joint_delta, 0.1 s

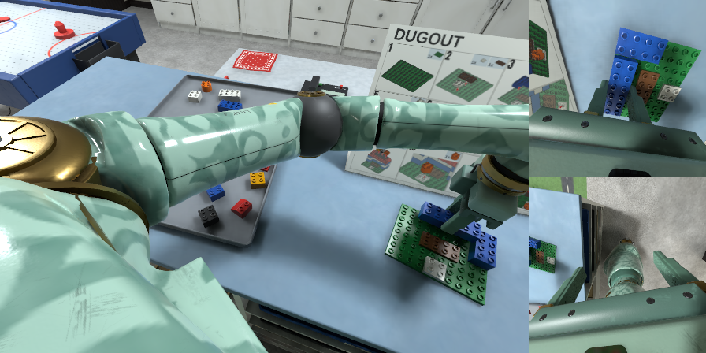R joints 158 75 -99 129 -112 148 -141, 339 -323 296, 0 0 -100, -63 -78 0, 110. L joints 89 3 -70 66 109 -123 27, 601 3 40, 1 0 -100, -96 -29 -1, 30. Torso joints 179. Base. Head 50 51. Camera 191 58 444, 41 48 -78, 76 -65 0

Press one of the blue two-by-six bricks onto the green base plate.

L492498499497486510492470 B500500500
